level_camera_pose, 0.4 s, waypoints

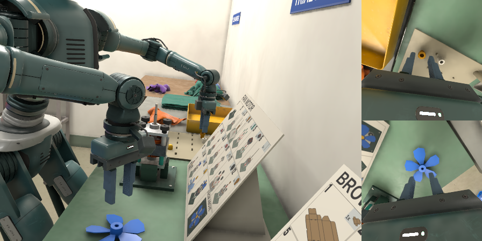R -90 324 579, 1 100 1, -60 1 -80, 36. L 133 369 1251, 0 100 0, 19 0 -98, 34. Base. Camera 421, 3 27 96, 99 -11 0
R478581395501600501440501420036 L533592563500600500519500402034 B500500500

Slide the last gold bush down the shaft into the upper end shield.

L533596563500600500519500402034
